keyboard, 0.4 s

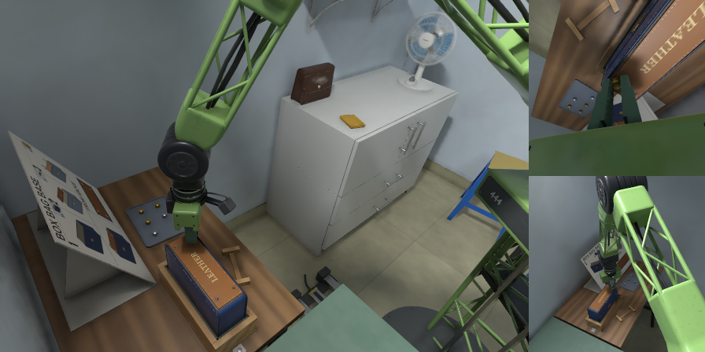R -107 584 490, 0 100 0, 3 0 -100, 14. Base. Camera 730, 6 62 78, 100 -9 0

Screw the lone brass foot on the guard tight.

> d1 s1 e36 x14
